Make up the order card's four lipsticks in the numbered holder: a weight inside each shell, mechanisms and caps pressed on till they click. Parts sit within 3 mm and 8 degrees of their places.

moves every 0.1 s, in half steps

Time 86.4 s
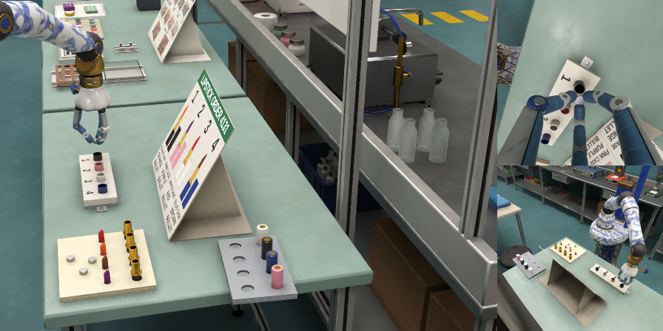C525 R397694714500600500597500524013t500485645i512507645m487507646e359599650

hold
hold
hold
hold
R501514498
R501528498
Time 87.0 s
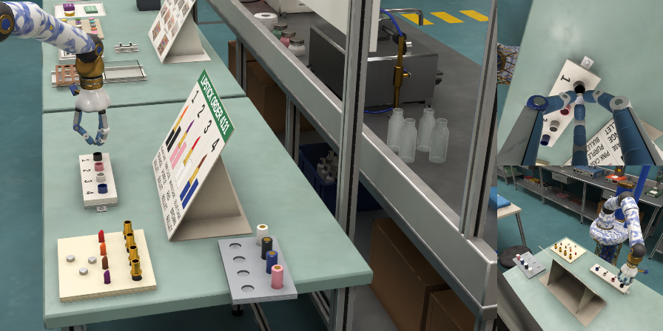C525 R397696714500600500597500524013t500485645i512507646m487507646e359599650

R500536500
R500532500
R500520500
hold
hold
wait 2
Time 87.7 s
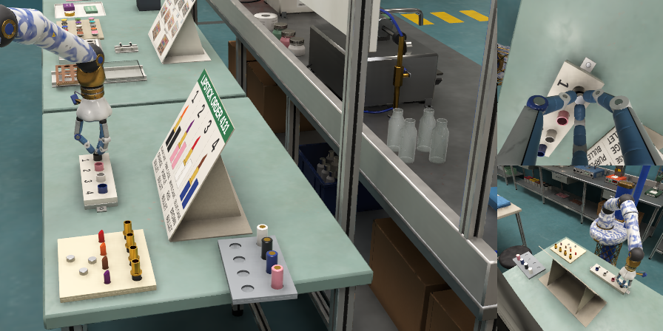C525 R397701714500600500597500524013t500485645i512507646m487507646e360602651

hold
R498502499
R498506499
R500508500
R501506498
R500498500
